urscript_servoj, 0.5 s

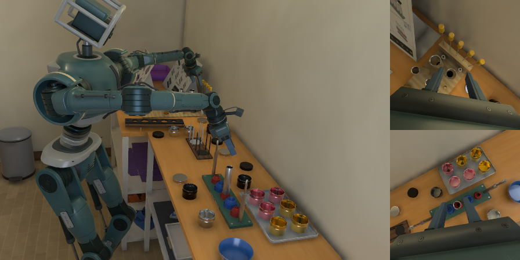R joints 105 14 -109 76 -96 58 -128, 620 -16 231, 49 13 -86, 26 -96 0, 40. L joints 125 104 -112 67 65 -70 24, 284 818 207, 25 43 -87, 86 -51 -1, 52. Torso joints 437. Base. Camera 715 -1199 830, -18 89 -41, 97 24 9
servoj([1.8261, 0.2419, -1.9056, 1.3335, -1.6818, 1.0119, -2.2305]) # right
rq_move(163) # right
servoj([2.1817, 1.8234, -1.9592, 1.1653, 1.1420, -1.2225, 0.4170]) # left
rq_move(135) # left
set_torso([0.437])
set_base([0.000, 0.000, 0.0000])

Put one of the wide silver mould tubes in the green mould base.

servoj([2.1676, 1.8284, -2.1190, 1.1297, 1.2055, -1.0590, 0.4407]) # left
